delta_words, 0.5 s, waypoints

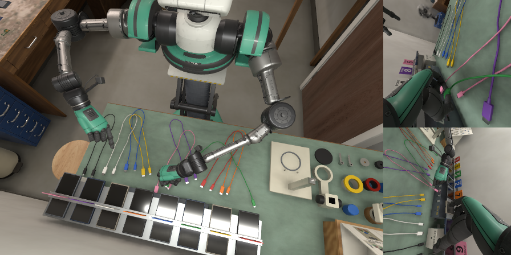R -341 672 270, -23 93 -30, 80 0 -60, 72, tips 15 -12 123, 15 105 124, 6 44 74, -10 40 66, -22 38 60. L -107 861 132, -15 88 -45, 95 0 -32, 5, tips 17 -33 106, 18 -59 108, 7 -46 63, -10 -43 55, -22 -42 50. Base. Camera 909, 0 91 42, 100 0 0

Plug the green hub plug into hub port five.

R right 0 close 1t500500500i500500501m500500500r500500501l500500500 L left 2 down 15 near 13 tipaway 0 close 5t500497498i501506497m500500499r500500500l500500500
